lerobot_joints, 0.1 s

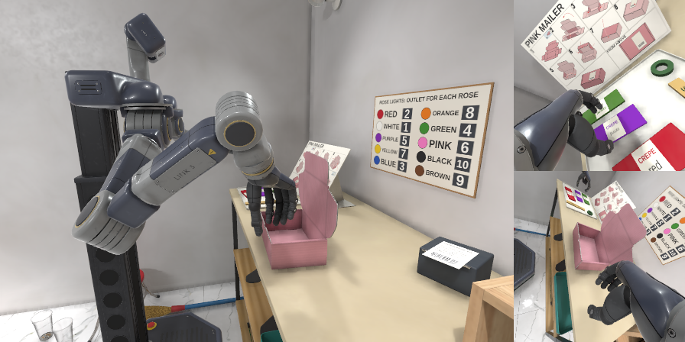R joints 94 62 -50 88 92 -110 -60, 333 -470 201, 0 0 -100, 64 77 0, 42, tips 15 18 124, 21 75 126, 4 75 126, -12 76 121, -27 77 109. L joints 77 73 -93 92 62 -52 19, 524 378 85, -1 0 -100, -100 1 1, 63, tips 15 -8 124, 24 -86 125, 6 -86 125, -10 -40 66, -21 -39 60. Torso joints 566. Base. Camera 220 -948 414, 20 96 -21, 98 -21 -2
{"right_j1.pos": 94.0, "right_j2.pos": 61.8, "right_j3.pos": -49.7, "right_j4.pos": 87.9, "right_j5.pos": 92.5, "right_j6.pos": -109.6, "right_j7.pos": -60.0, "right_grip.pos": 43, "right_thumb_x.pos": 15.0, "right_thumb_y.pos": 18.4, "right_thumb_z.pos": 124.5, "right_index_x.pos": 21.0, "right_index_y.pos": 75.2, "right_index_z.pos": 125.6, "right_middle_x.pos": 4.3, "right_middle_y.pos": 74.8, "right_middle_z.pos": 125.6, "right_ring_x.pos": -12.1, "right_ring_y.pos": 75.7, "right_ring_z.pos": 121.3, "right_little_x.pos": -27.2, "right_little_y.pos": 77.3, "right_little_z.pos": 109.4, "left_j1.pos": 76.7, "left_j2.pos": 73.4, "left_j3.pos": -93.2, "left_j4.pos": 91.6, "left_j5.pos": 62.0, "left_j6.pos": -52.3, "left_j7.pos": 19.0, "left_grip.pos": 65, "left_thumb_x.pos": 15.2, "left_thumb_y.pos": -8.0, "left_thumb_z.pos": 124.3, "left_index_x.pos": 23.6, "left_index_y.pos": -86.0, "left_index_z.pos": 125.4, "left_middle_x.pos": 6.0, "left_middle_y.pos": -85.7, "left_middle_z.pos": 124.9, "left_ring_x.pos": -10.0, "left_ring_y.pos": -39.9, "left_ring_z.pos": 66.3, "left_little_x.pos": -21.5, "left_little_y.pos": -39.2, "left_little_z.pos": 59.7, "t1.pos": 565.7, "forward.pos": 0.0, "left.pos": 0.0, "turn_left.pos": 0.0}

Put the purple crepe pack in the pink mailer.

{"right_j1.pos": 94.0, "right_j2.pos": 61.9, "right_j3.pos": -49.6, "right_j4.pos": 87.8, "right_j5.pos": 92.4, "right_j6.pos": -109.6, "right_j7.pos": -60.0, "right_grip.pos": 43, "right_thumb_x.pos": 14.9, "right_thumb_y.pos": 18.8, "right_thumb_z.pos": 124.7, "right_index_x.pos": 21.2, "right_index_y.pos": 75.9, "right_index_z.pos": 125.7, "right_middle_x.pos": 4.3, "right_middle_y.pos": 74.8, "right_middle_z.pos": 125.6, "right_ring_x.pos": -12.1, "right_ring_y.pos": 75.6, "right_ring_z.pos": 121.3, "right_little_x.pos": -27.2, "right_little_y.pos": 77.4, "right_little_z.pos": 109.4, "left_j1.pos": 76.8, "left_j2.pos": 70.4, "left_j3.pos": -95.0, "left_j4.pos": 90.4, "left_j5.pos": 58.7, "left_j6.pos": -49.9, "left_j7.pos": 19.0, "left_grip.pos": 66, "left_thumb_x.pos": 15.3, "left_thumb_y.pos": -7.4, "left_thumb_z.pos": 124.3, "left_index_x.pos": 23.6, "left_index_y.pos": -86.5, "left_index_z.pos": 125.4, "left_middle_x.pos": 6.0, "left_middle_y.pos": -85.9, "left_middle_z.pos": 124.9, "left_ring_x.pos": -10.0, "left_ring_y.pos": -39.9, "left_ring_z.pos": 66.8, "left_little_x.pos": -21.2, "left_little_y.pos": -39.2, "left_little_z.pos": 60.1, "t1.pos": 565.8, "forward.pos": 0.0, "left.pos": -0.1, "turn_left.pos": 0.0}
